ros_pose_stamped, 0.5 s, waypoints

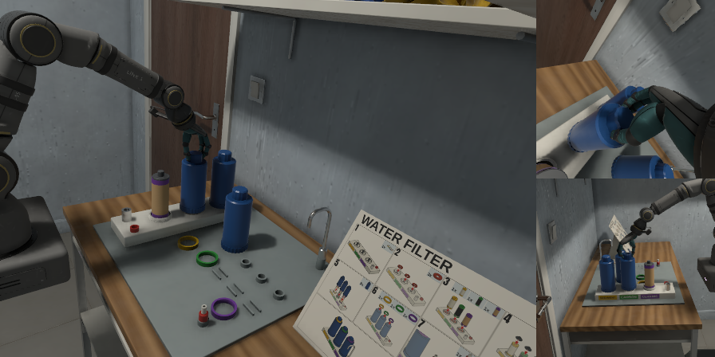R 557 93 228, -1 0 -100, 98 18 -1, 34, tips 11 17 104, 20 63 105, 5 63 105. Base. Camera 66 -805 608, 61 69 -39, 78 -62 12
pose: {position: {x: 0.5567, y: 0.0925, z: 0.2276}, orientation: {x: -0.639, y: -0.769, z: 0.004, w: 0.004}}
gripper: {position: 0.0338}
thumb: {thumb_x: 0.0105, thumb_y: 0.0169, thumb_z: 0.1042}
index: {index_x: 0.0198, index_y: 0.0633, index_z: 0.1052}
middle: {middle_x: 0.0045, middle_y: 0.0634, middle_z: 0.1047}
base: {forward: 0.0000, left: 0.0000, turn_left: 0.000}

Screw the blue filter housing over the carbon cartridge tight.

pose: {position: {x: 0.5569, y: 0.0929, z: 0.2277}, orientation: {x: -0.945, y: -0.326, z: 0.001, w: -0.001}}
gripper: {position: 0.0199}
thumb: {thumb_x: 0.0164, thumb_y: 0.0501, thumb_z: 0.0923}
index: {index_x: 0.0181, index_y: 0.0482, index_z: 0.1014}
middle: {middle_x: 0.0049, middle_y: 0.0490, middle_z: 0.0999}
base: {forward: -0.0001, left: 0.0002, turn_left: 0.000}
